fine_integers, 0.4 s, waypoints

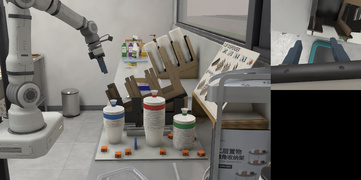R 369 288 265, 31 1 -95, 32 -94 9, 58. Camera 602 -1214 573, -5 96 -26, 100 5 -1
36894,28789,26494,30215,5163,4784,5812

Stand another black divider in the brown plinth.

37932,25405,31156,28983,9619,3509,5812
